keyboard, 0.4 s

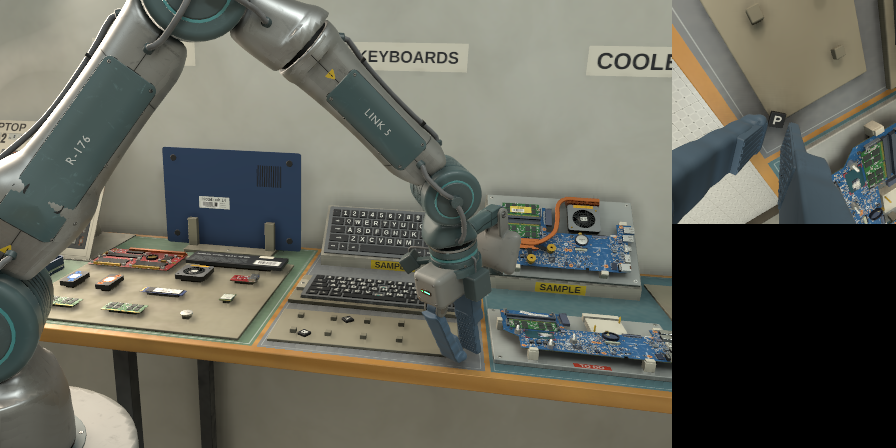R 197 403 789, 23 96 17, 76 -28 58, 18. Base. Camera 427, 1 27 96, 100 -2 0

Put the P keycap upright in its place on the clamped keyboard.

> d1 f10 w1
